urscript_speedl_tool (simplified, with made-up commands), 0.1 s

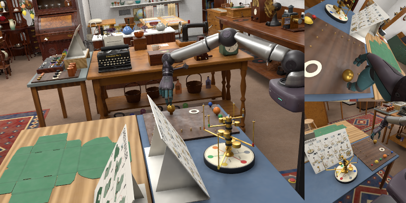R 43 640 1630, 0 100 0, -21 0 -98, 64, tips 15 8 124, 24 86 125, 6 87 125, -10 40 66, -22 40 59. Base. Camera 736, -3 36 93, 100 9 0

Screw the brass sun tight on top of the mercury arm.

speedl(in_tool([0.000, -0.002, 0.074, 0.00, 0.00, 0.00]), a=5)
rq_move(86)
set_thumb([0.000, 0.000, 0.000])
set_index([0.000, 0.000, 0.000])
set_middle([0.000, 0.000, 0.000])
set_ring([0.000, 0.000, 0.000])
set_little([0.000, 0.000, 0.000])
set_base([0.000, 0.000, 0.00])
